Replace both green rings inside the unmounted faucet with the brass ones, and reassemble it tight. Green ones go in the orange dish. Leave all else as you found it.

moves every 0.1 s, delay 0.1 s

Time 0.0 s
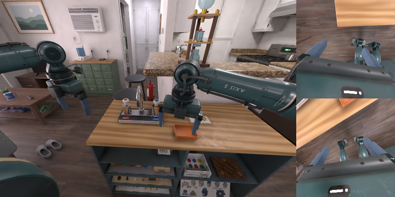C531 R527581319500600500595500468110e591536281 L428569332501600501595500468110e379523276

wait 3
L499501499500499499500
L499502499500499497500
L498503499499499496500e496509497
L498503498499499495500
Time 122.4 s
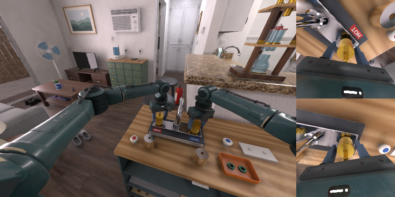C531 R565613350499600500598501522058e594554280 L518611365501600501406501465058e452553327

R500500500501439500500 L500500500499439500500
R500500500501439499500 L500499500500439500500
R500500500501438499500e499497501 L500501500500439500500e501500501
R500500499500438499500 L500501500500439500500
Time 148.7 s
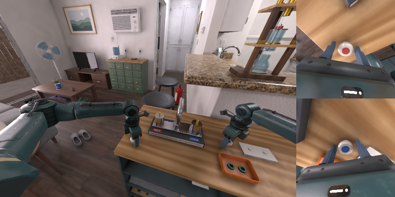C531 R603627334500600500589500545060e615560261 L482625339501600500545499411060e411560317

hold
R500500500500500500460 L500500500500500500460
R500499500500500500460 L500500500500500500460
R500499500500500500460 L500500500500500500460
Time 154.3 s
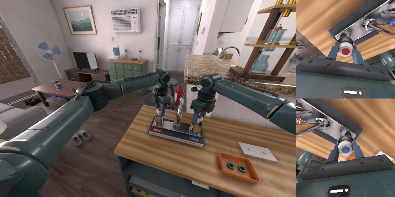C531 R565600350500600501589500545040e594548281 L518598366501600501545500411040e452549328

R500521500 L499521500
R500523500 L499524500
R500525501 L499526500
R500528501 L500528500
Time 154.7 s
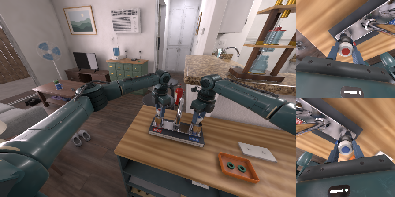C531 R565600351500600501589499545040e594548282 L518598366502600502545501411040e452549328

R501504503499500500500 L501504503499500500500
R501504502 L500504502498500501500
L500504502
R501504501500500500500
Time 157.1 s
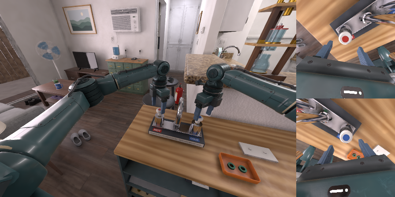C531 R566588343500600500589500545080e600543276 L512586360500600499545499411080e446544327

R510490449499500500500 L463489465
R510491449 L462491464
R510493448 L462492464
R510494448 L462494464
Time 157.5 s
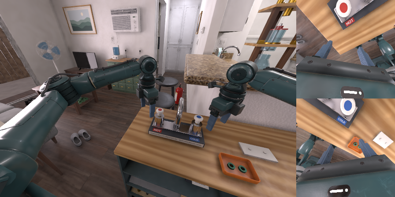C531 R570582323500600500589500545080e614542264 L498580346501600500545500411080e427543324

R510495448 L462494464
R510497450e521497463 L463496465
R508499458e517498467 L469497471
R506499469499500500500 L478499479
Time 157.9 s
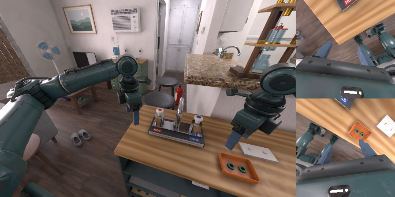C531 R574580302500600500589500545080e624542249 L482578332501600500545500411080e411543318

R504500483 L488500489
hold
hold
hold
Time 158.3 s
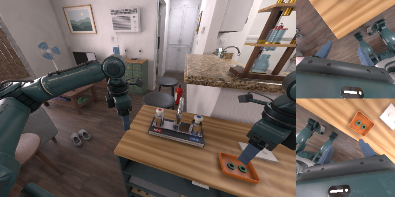C531 R576579293500600500589500545080e627542242 L476577326500600499545499411080e404543314

hold
hold
hold
hold
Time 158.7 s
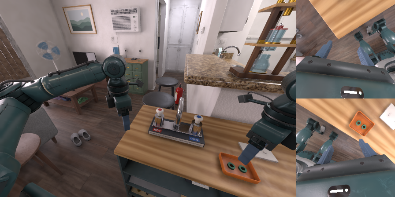C531 R576579293500600499589501545080e627542242 L476577326500600499545499411080e405543314

hold
hold
hold
hold
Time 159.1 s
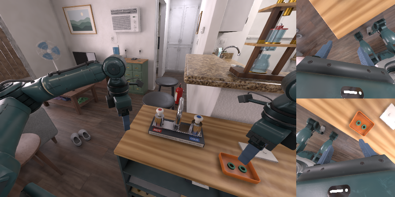C531 R576579293500600499589501545080e627542242 L476577326500600499545499411080e405543314

done
